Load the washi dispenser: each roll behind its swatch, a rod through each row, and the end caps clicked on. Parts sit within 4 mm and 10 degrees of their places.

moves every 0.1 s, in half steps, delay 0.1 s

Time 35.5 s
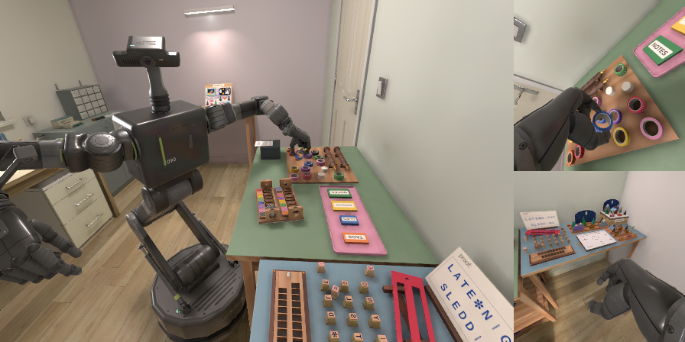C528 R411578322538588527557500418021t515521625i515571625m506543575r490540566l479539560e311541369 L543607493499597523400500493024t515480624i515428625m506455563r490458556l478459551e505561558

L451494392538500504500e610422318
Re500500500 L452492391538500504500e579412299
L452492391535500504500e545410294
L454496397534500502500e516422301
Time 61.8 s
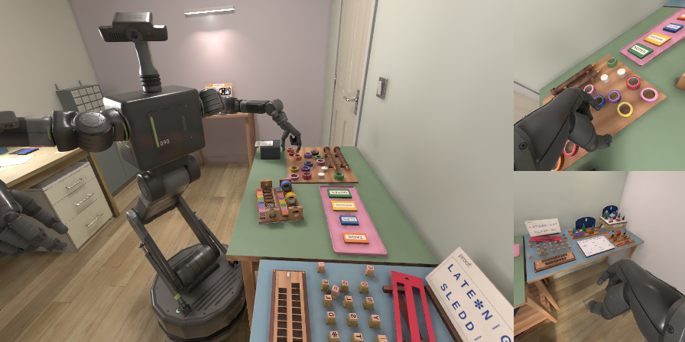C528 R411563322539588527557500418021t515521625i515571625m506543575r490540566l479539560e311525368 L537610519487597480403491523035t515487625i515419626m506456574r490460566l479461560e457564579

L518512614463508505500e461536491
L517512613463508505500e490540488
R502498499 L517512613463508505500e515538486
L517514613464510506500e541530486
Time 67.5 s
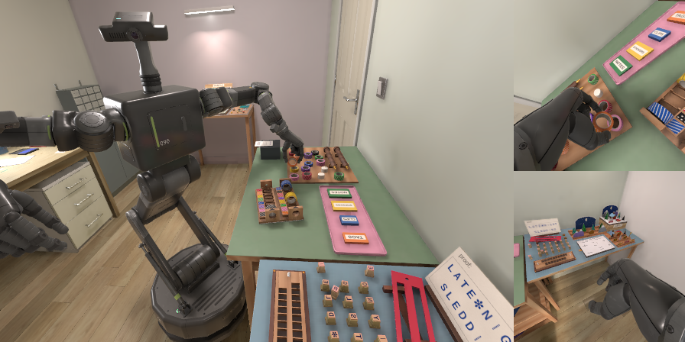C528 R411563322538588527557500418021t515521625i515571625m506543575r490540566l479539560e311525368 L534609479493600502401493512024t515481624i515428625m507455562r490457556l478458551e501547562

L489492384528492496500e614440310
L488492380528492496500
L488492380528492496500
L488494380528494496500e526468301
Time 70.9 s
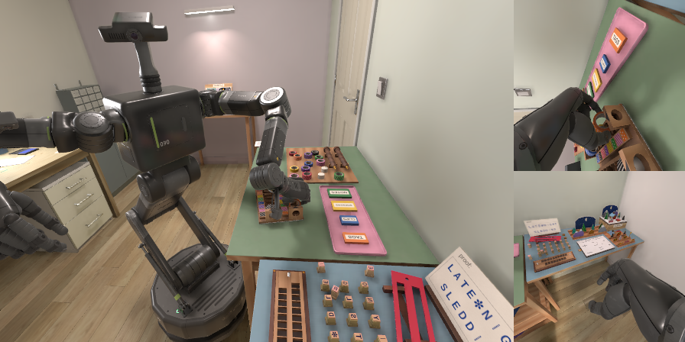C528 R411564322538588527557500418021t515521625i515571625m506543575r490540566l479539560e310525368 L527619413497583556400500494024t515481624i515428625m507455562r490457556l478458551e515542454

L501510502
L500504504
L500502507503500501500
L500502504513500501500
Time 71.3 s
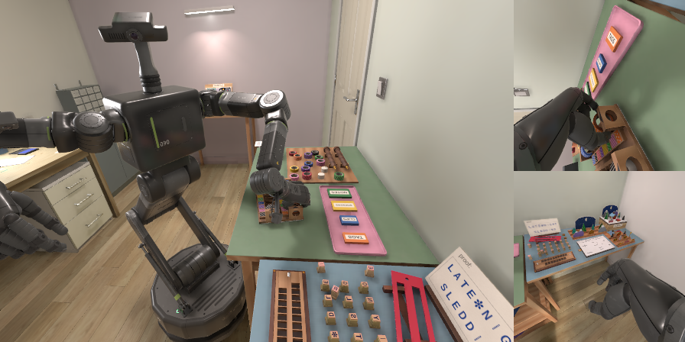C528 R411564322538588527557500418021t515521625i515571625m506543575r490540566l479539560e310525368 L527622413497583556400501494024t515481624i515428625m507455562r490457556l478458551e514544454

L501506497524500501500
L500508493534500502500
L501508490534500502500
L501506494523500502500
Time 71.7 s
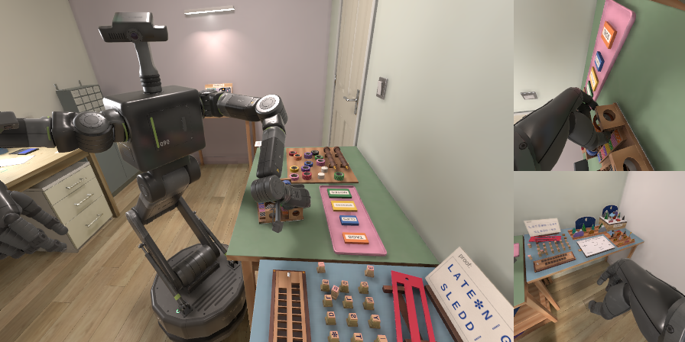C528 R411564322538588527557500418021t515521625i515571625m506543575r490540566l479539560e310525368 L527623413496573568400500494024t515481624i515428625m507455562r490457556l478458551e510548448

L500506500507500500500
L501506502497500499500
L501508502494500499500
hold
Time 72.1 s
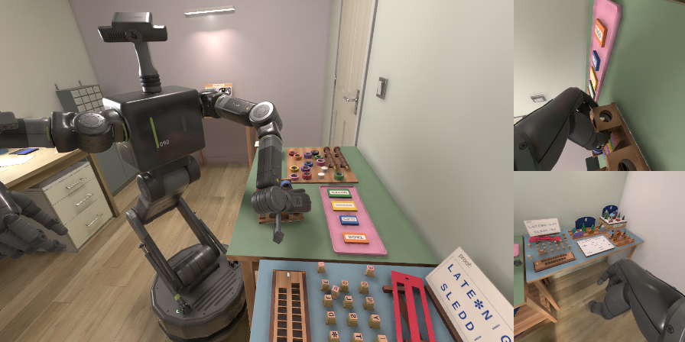C528 R411564322538588527557500418021t515521625i515571625m506543575r490540566l479539560e310525368 L527624413495567574400500493024t514481624i515428625m507455562r490457556l478458551e506551444

hold
hold
Lt501491499i501509499
Lt500501500i500501500
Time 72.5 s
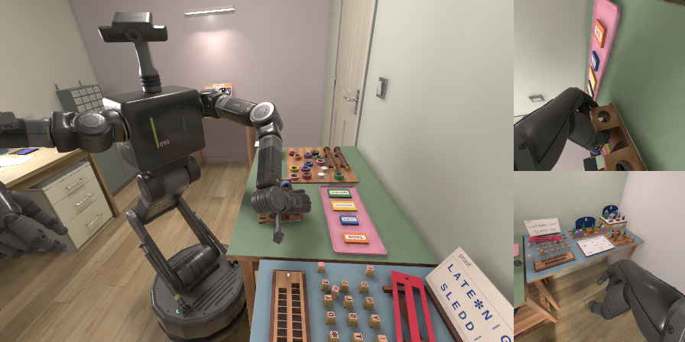C528 R411564322538588527557500418021t515521625i515571625m506543575r490540566l479539560e310525368 L527624413496568573400501493024t514481624i515428625m507455562r490457556l478458551e506551444

Li500499500
Lt500501500i500499500
Lt500501500i500498500
Lt500502500i500497500
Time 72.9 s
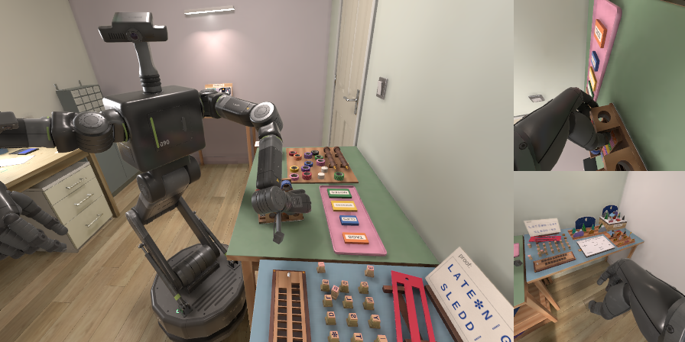C528 R411564322538588527557500418021t515521625i515571625m506543575r490540566l479539560e310525368 L527625412496568573400501493027t514483624i515426626m507455562r490457556l478458551e506551444

Lt501507500i500493500m500501504r500502504l501502502
Lt501504500m500501506r500501503l500501503
Lm500500507r500502507l501502505
Lm500500506r500500504l500501504
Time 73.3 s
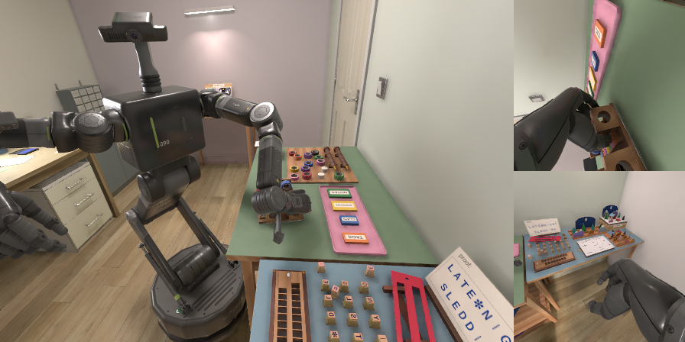C528 R411564322538588527557500418021t515521625i515571625m506543575r490540566l479539560e310525368 L527625412496568573400501493034t514488625i515420626m507456566r490458558l478459553e506552444

Lm500500505r500500504
L499498503m500501504r500500502l500500502
L497498502r500500502
Lr500500502l501500502
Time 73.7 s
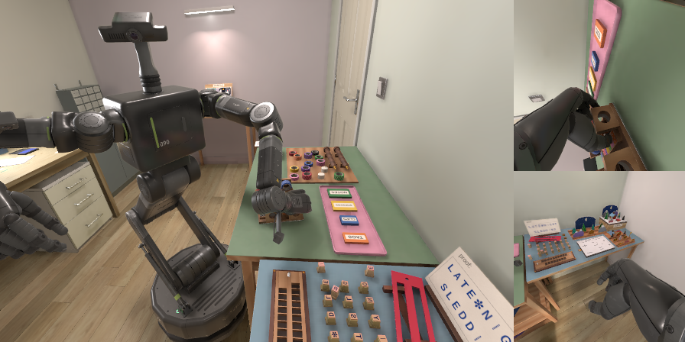C528 R411564322538588527557500418021t515521625i515571625m506543575r490540566l479539560e310525368 L527625412496568573400501494035t515488624i515419626m507456573r490459563l478460557e506552444

L498490501
L499474503r500501501e501474502
L505450511495502503500r500501501
L511430529490506506500
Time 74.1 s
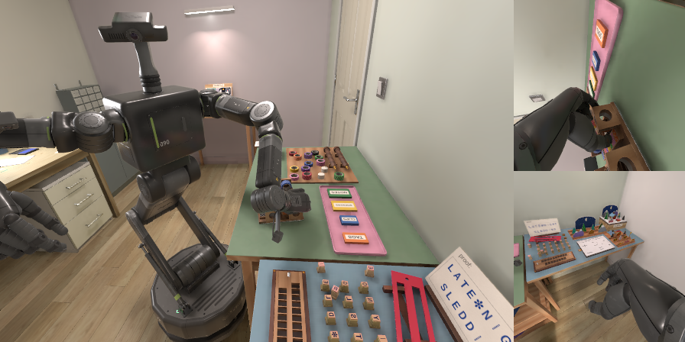C528 R411564322538588527557500418021t515521625i515571625m506543575r490540566l479539560e310525368 L527621413496568573400501494035t515488624i515419626m506457574r490459565l479461559e508547445

L516432549483510511500
L520452565475516513500
L521478574470518516500
L522492576468520517500
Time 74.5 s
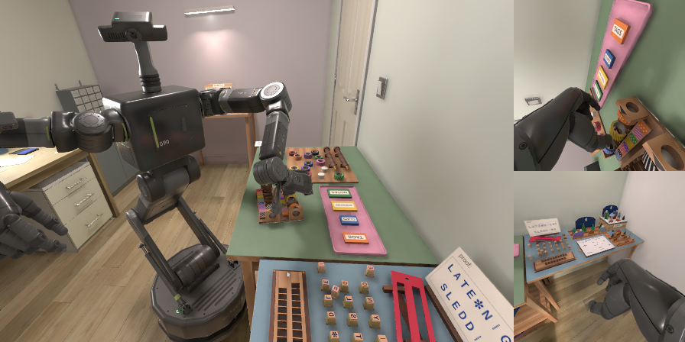C528 R411564322538588527557500418021t515521625i515571625m506543575r490540566l479539560e310525368 L530611422497577563400493503035t515488624i515419626m506457574r490460566l479461559e520534466

L521498574470520519500e542476634
L520500573470520519500e530482637
L520500573468518517500e519490642
L520500573468518517500
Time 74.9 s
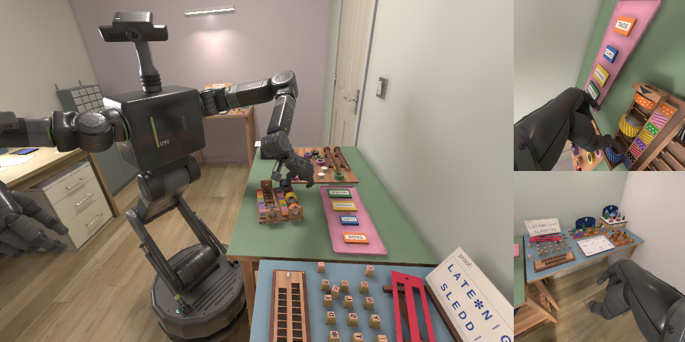C528 R411564322538588527557500418021t515521625i515571625m506543575r490540566l479539560e310525368 L534611435494587548403484518035t515488624i515419626m506457574r490460566l479461559e526531487

L520500570468518517500
L519502568470520516500
L521502567470520516500
L522502569468520517500
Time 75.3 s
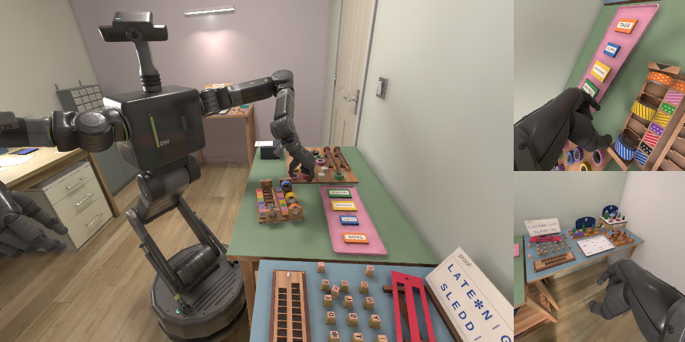C528 R411564322538588527557500418021t515521625i515571625m506543575r490540566l479539560e310525368 L538611449488596527410478537035t515488624i515419626m506457574r490460566l479461559e524534525

L522504569468518517500
L522504569468518517500
L522504569468520517500
L523504566468520517500
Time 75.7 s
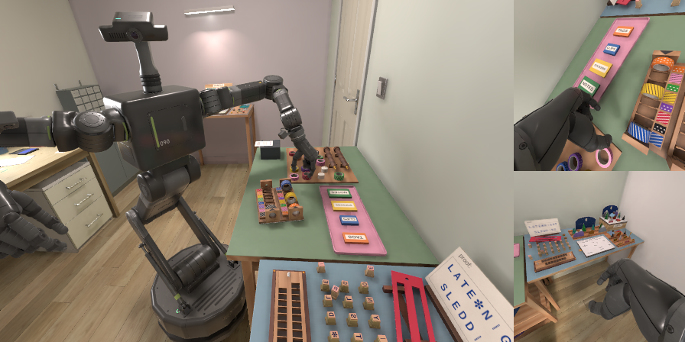C528 R411563322539588527557500418021t515521625i515571625m506543575r490540566l479539560e310525368 L541612461479597510418477552035t515488624i515419626m506457574r490460566l479461559e516540544

L524504568468520517500
L524504568468520517500
L524504568470520516500
L524506568470520516500
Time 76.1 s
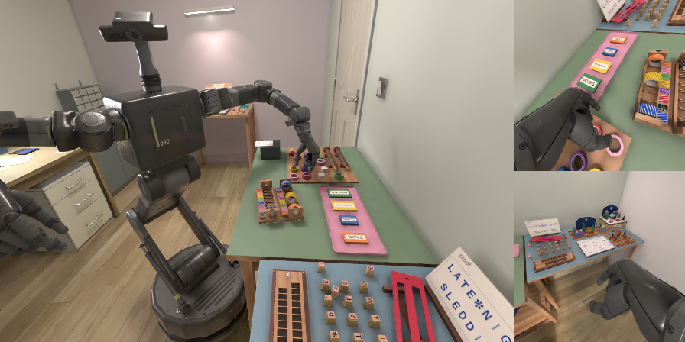C528 R411563322539588527557500418021t515521625i515571625m506543575r490540566l479539560e310525368 L546613476466594490430482569035t515488624i515419626m506457574r490460566l479461559e502546561

L525506569468520517500
L523506571468520517500
L522512569468522517500
L525522569468522517500
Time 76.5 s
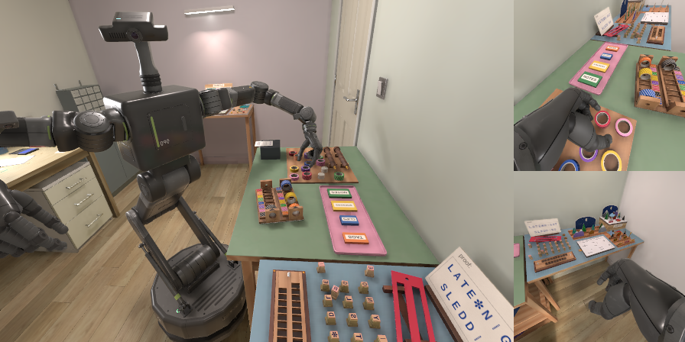C528 R411563322539588527557500418021t515521625i515571625m506543575r490540566l479539560e310525368 L550614490453585476442490581035t515488624i515419626m506457574r490460566l479461559e500547562

L521528555475516513500
L515526531485508507500
L506522510494504502500
L503522505497502502500e514510484
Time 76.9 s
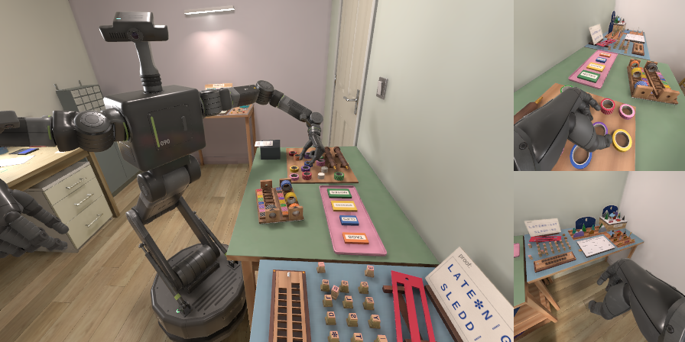C528 R411563322538588527557500418021t515521625i515571625m506543575r490540566l479539560e310525368 L553619500444577469450498587035t515488624i515419626m506457574r490460566l479461559e506546556

Re499504498 L503522505497502502500e510518489
L502522506497502502500e506524491
Re499492503 L502528506e505526492
L502538503e505530490
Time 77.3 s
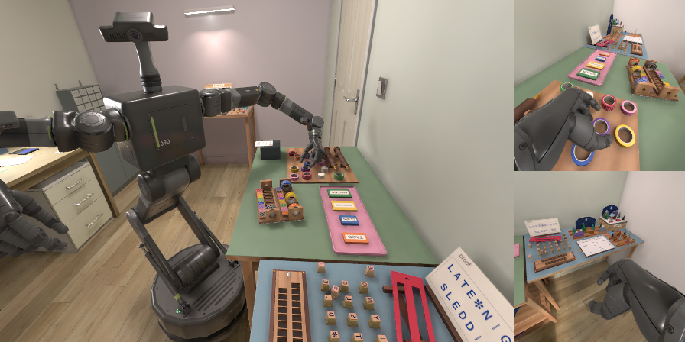C528 R411563322538588527557500418021t515521625i515571625m506543575r490540566l479539560e310526368 L553623501443576468451500587035t515488624i515419626m506457574r490460566l479461559e508549555

L500528500
hold
hold
hold
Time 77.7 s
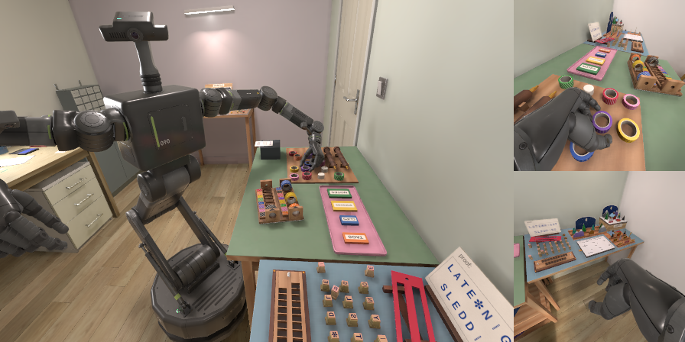C528 R411563322538588527557500418021t515521625i515571625m506543575r490540566l479539560e310524368 L553629501443575468451500587035t515488624i515419626m506457574r490460566l479461559e509553553

hold
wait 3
L502500496
hold
hold
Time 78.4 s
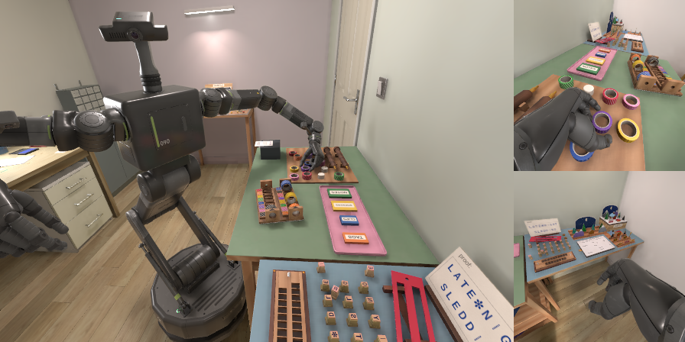C528 R411563322538588527557500418021t515521625i515571625m506543575r490540566l479539560e310524368 L553629501443576468451500587035t515488624i515419626m506457574r490460566l479461559e509553553

hold
L499498498t500496500i500504500
Lt500495500i500505500
Li500506500
Lt500496500i500506500
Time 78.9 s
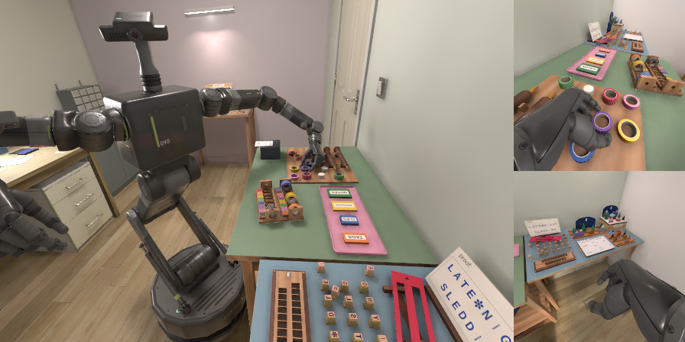C528 R411563322538588527557500418021t515521625i515571625m506543575r490540566l479539560e310524368 L553628501443576468451500587030t515485625i515422626m507457574r490460566l479461559e509553553

Lt500496500i500507500
Lt500496500i500507500
Li501506499
Lt501490498i501510497m500500498r500500498l500500498
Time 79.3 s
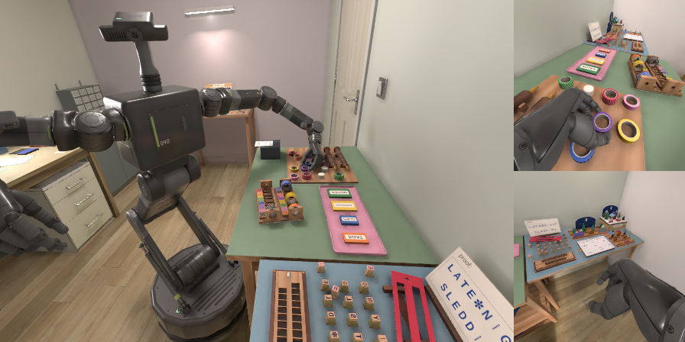C528 R411563322538588527557500418021t515521625i515571625m506543575r490540566l479539560e310524368 L553628501443576468451500587025t515482625i515428626m507457574r490460566l479461559e509553553

Lt501483497i502515496m500500497r500500497
Li502515496m500500497l501500497
Lt501482496i502516496m500500497r500500497
Lm500500497r500500497l501499498
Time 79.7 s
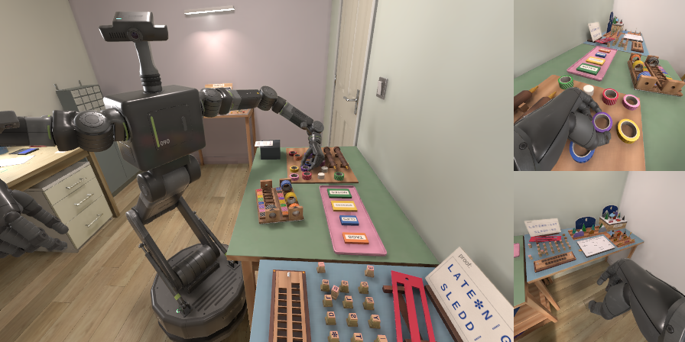C528 R411563322538588527557500418021t515521625i515571625m506543575r490540566l479539560e310524368 L553628501443576468451500587024t515482625i515429625m507457571r490460563l479460557e509553553

L501494497m500500497l500500498
L501478497t501484497m500500497r500500497l500500498
L498458494502498499500
L490436480508494495500m500500497r500499497l500499498
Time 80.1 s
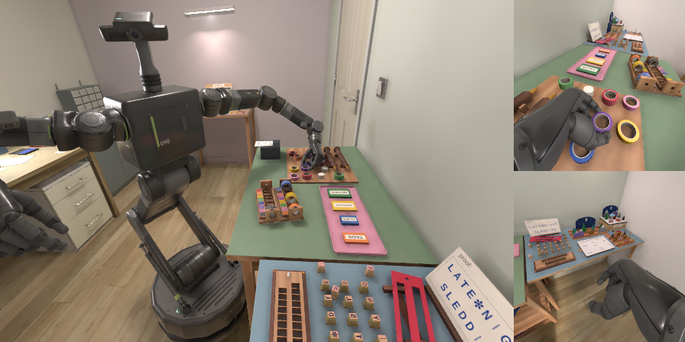C528 R411563322538588527557500418021t515521625i515571625m506543575r490540566l479539560e310524368 L553627501443576468451500587023t515481624i515429625m507457567r490460560l479460554e508552554

L483428466518488491500
L476442451525482487500
L474464443529478486500m500499498r500499498l500499498
L473478439530476484500
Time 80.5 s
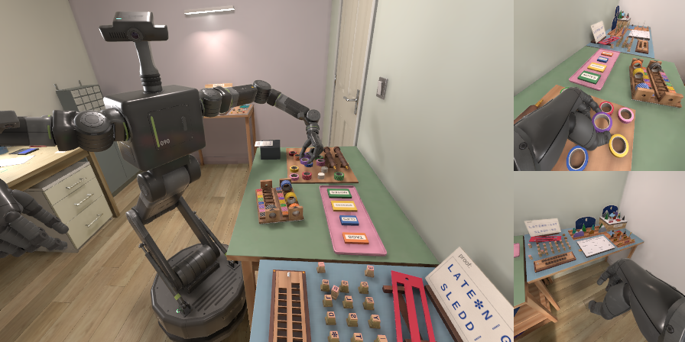C528 R411563322538588527557500418021t515521625i515571625m506543575r490540566l479539560e310524368 L551615495450582472445494583023t515481624i515429625m507457565r490459558l479459552e501545562

L474484441530476484500
L474488443530476484500m500499499r499498499
L474490443531478485500
L475490442530476484500
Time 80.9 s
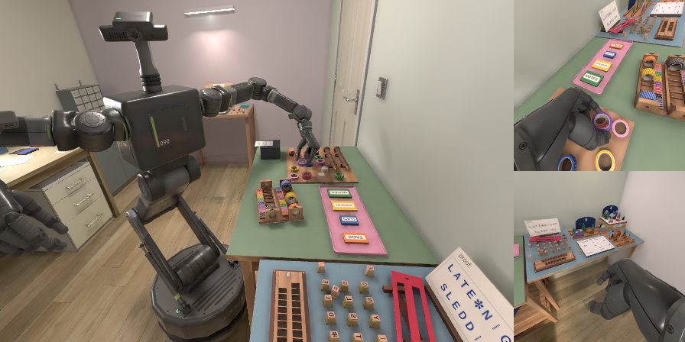C528 R411563322538588527557500418021t515521625i515571625m506543575r490540566l479539560e310524368 L545612484463592484431485570024t515481624i515429625m507456563r490458556l478458551e498542564

L478492443532476483500
L479492445532476483500
L480492446530476484500
L480490446530476484500
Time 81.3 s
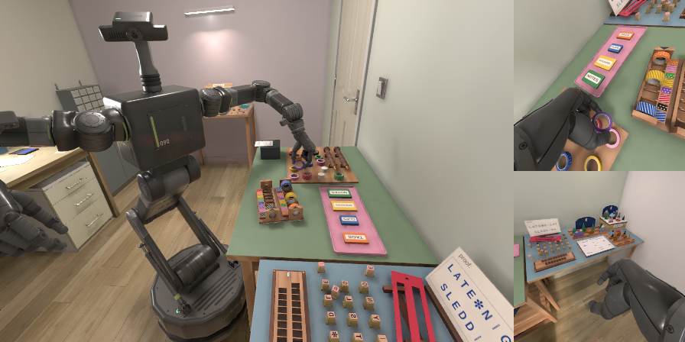C528 R411563322538588527557500418021t515521625i515571625m506543575r490540566l479539560e310524368 L540610473476597499419480555024t515481624i515429625m507455562r490457556l478458551e504545559

L479490445530476484500
L478490443532476483500e567538396
L478494446532476483500e563532382
L476492444533476484500
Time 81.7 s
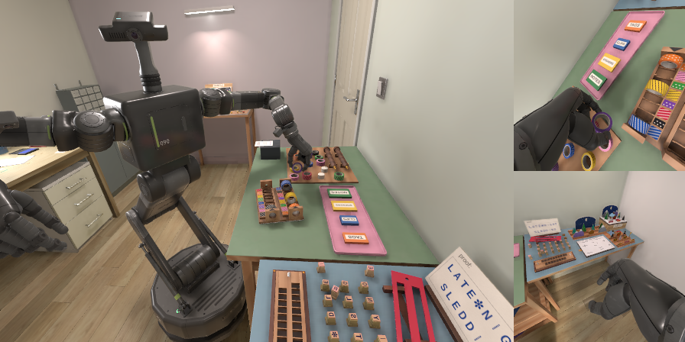C528 R411563322538588527557500418021t515521625i515571625m506543575r490540566l479539560e310524368 L536608462486598516409481536024t515481624i515429625m507455562r490457556l478458551e516553543

L476494444531476485500
L476492444531476485500e537510363
L474494443533478484500e531472358
L475492442533478484500e522424351
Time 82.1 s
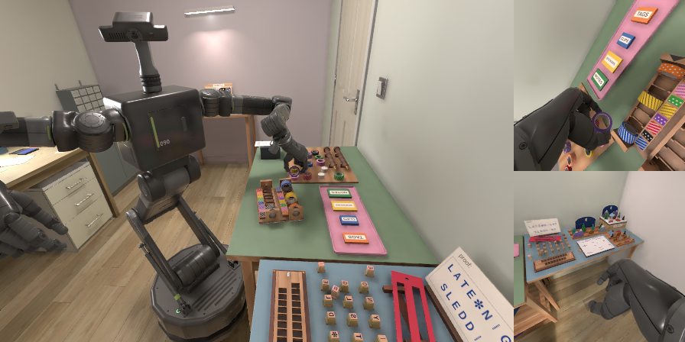C528 R411563322538588527557500418021t515521625i515571625m506543575r490540566l479539560e310525368 L532607452492594535402486516024t515481624i515429625m507455562r490457556l478458551e526558517

L476494444530478484500e507404349
L479506447528478485500e489422355
L480522453525480487500e476452368
L488534470516488492500e479478414
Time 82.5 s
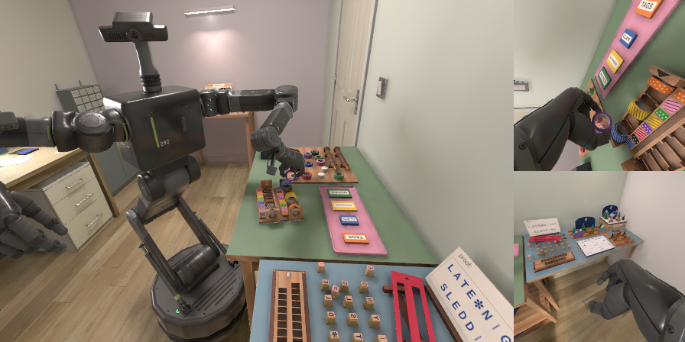C528 R411564322538588527557500418021t515521625i515571625m506543575r490540566l479539560e310525368 L527606441496585553400496499024t515481624i515429625m507455562r490457556l478458551e528543487

L495536489e485492450
L501524502e495494484
Le498496497
hold
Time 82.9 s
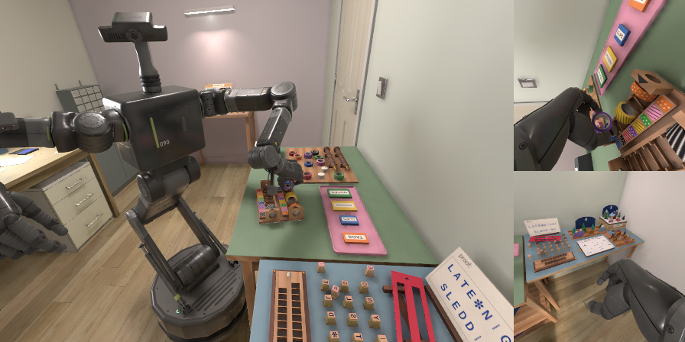C528 R411564322538588527557500418021t515521625i515571625m506543575r490540566l479539560e311525368 L525612437496580559400500493024t515481624i515429625m507455562r490457556l478458551e524539475

L498500501500500500500
hold
hold
hold
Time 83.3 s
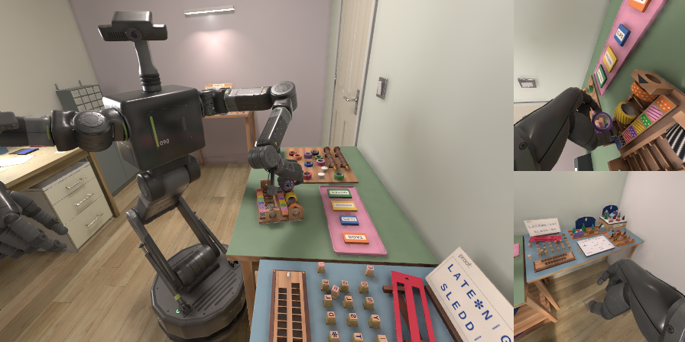C528 R411564322538588527557500418021t515521625i515571625m506543575r490540566l479539560e310524368 L525612437496581559400500493024t515481624i515429625m507455562r490457556l478458551e524539474

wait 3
L500498504
hold
hold
L501500502
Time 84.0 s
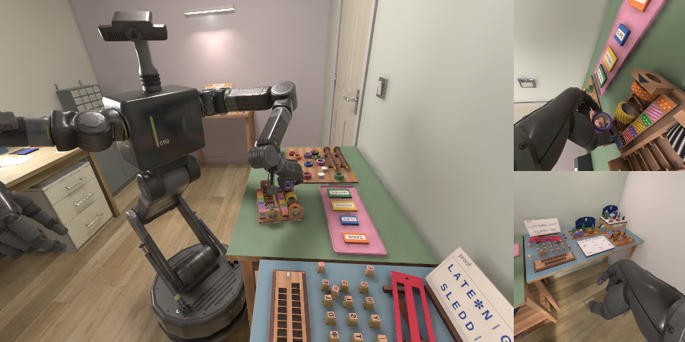C528 R411564322538588527557500418021t515521625i515571625m506543575r490540566l479539560e310524368 L525612437496581559400500493024t515481624i515429625m507455562r490457556l478458551e524539475

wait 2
L501506502
L503516501500498500500e497502488
L503526501e495494484
L502530499e495500484
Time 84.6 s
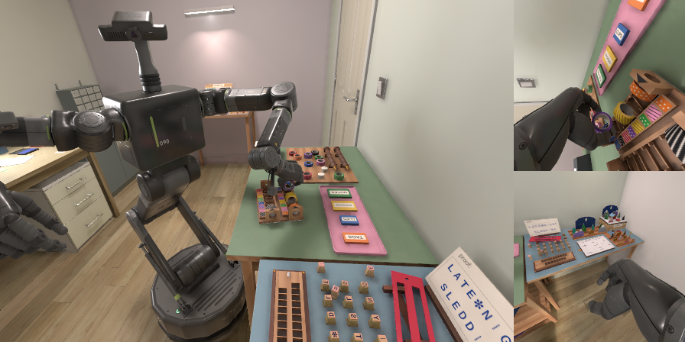C528 R411564322538588527557500418021t515521625i515571625m506543575r490540566l479539560e310524368 L525614437496581559400500493024t515481624i515429625m507455562r490457556l478458551e524540474

L502530499e495512484
L500532500e497518488
L501524502
L501516502
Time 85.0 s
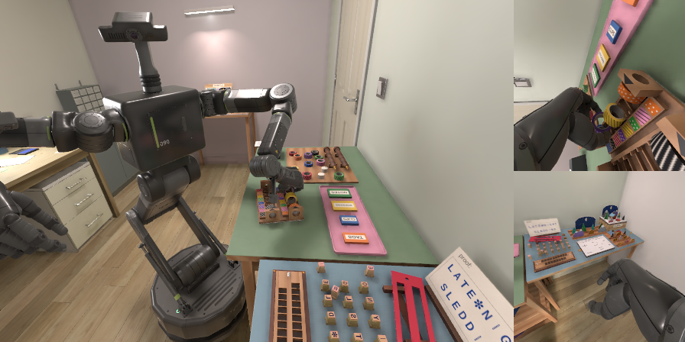C528 R411564322538588527557500418021t515521625i515571625m506543575r490540566l479539560e310525368 L526620436495580559400500492024t515481624i515429625m507455562r490457556l478458551e523541471

hold
L500502504
L500502504507500500500
L500504500520500502500
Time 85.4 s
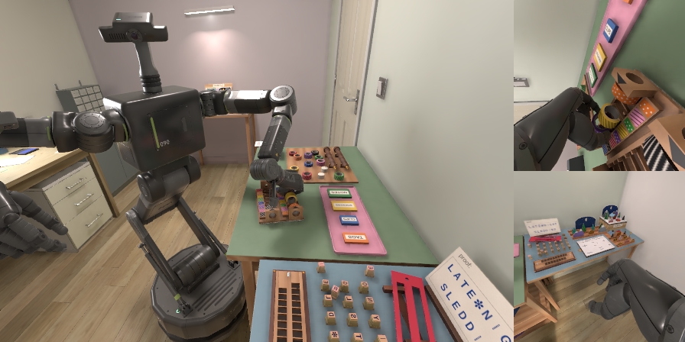C528 R411564322538588527557500418021t515521625i515571625m506543575r490540566l479539560e311525368 L526622437495581559400500492024t515481624i515429625m507455562r490457556l478458551e523542471

L501508494530500502500
L502508492537500503500
L501508494529500501500
L501506497
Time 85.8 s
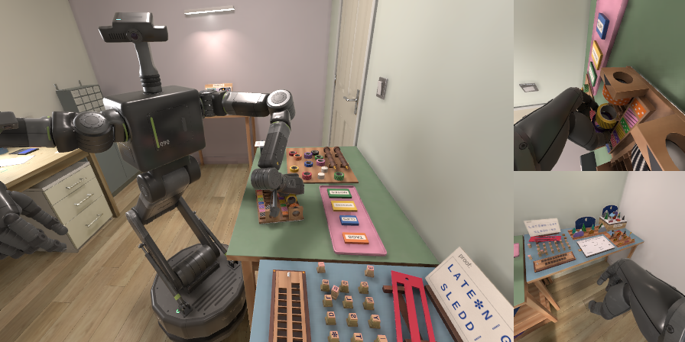C528 R411564322538588527557500418021t515521625i515571625m506543575r490540566l479539560e310525368 L526624436494568573400500492024t515481624i515429625m507455562r490457556l478458551e520546463

L499506503500500500500
L500506504496500500500
L501506502496500500500
hold
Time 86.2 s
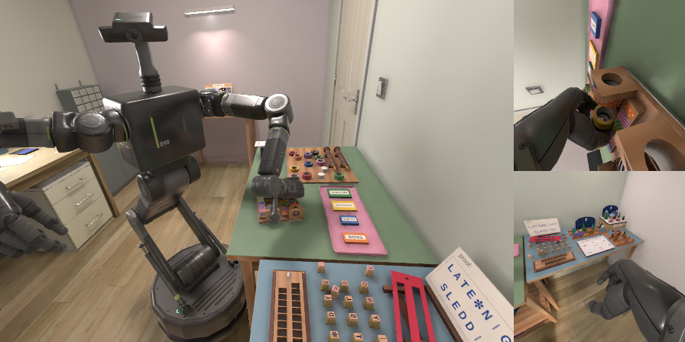C528 R411564322538588527557500418021t515521625i515571625m506543575r490540566l479539560e310525368 L526625436494564576400500492024t515481624i515429625m507455562r490457556l478458551e518548460

hold
hold
hold
Lt501488498i501511498
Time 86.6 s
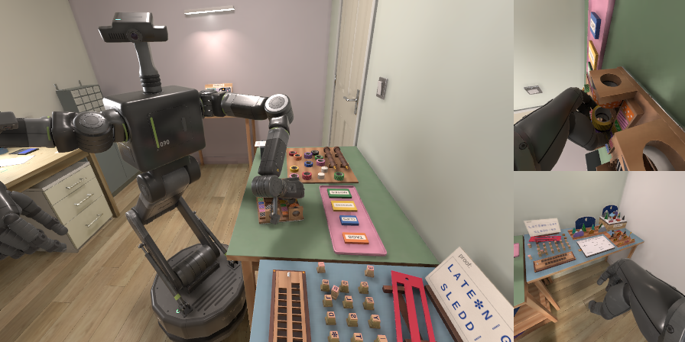C528 R411564322538588527557500418021t515521625i515571625m506543575r490540566l479539560e311525368 L526625436494565576400500492024t514481624i515429625m507455562r490457556l478458551e518548460

Lt500497500i500503500
Lt500501500i500499500
Lt500501500i500499500
Lt500502500i500499500
Lt500502500i500498500
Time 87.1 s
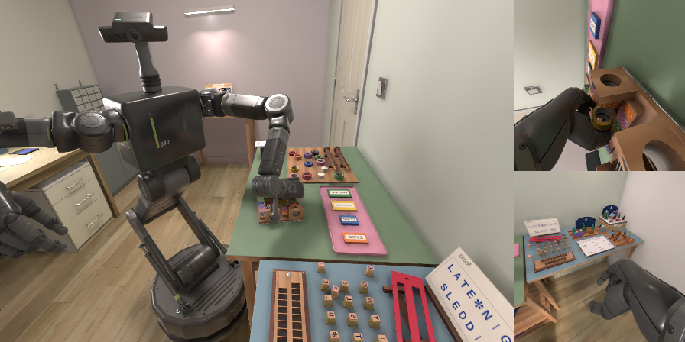C528 R411564322538588527557500418021t515521625i515571625m506543575r490540566l479539560e310525368 L526625436494565576400500492027t514483624i514427626m507455562r490457556l478458551e518548460

Lt501506500i501493500m500501502r500501502l500501501
Lt501504500m500501507r500502504l500501504
Lt500502500m500501508r501503505l501502506
Lm500501507r500501506l500500504
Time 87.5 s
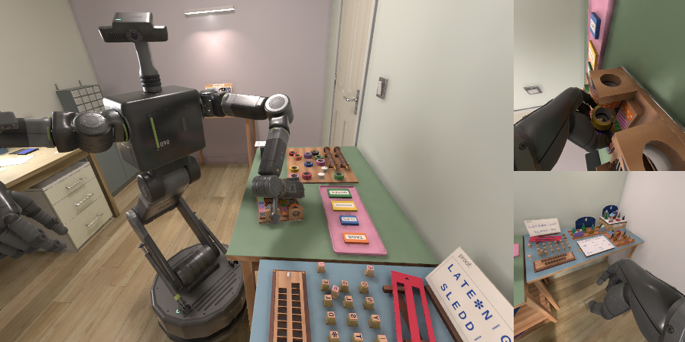C528 R411564322538588527557500418021t515521625i515571625m506543575r490540566l479539560e310525368 L526625436494565576400500492034t515488624i515421626m507456565r490458558l478459552e518548460

L499498503t500499500m500500505l500500503
Lr500499503l500500502
L498498501m500500502r500500502
L497500502m499500502r500500502l501500501
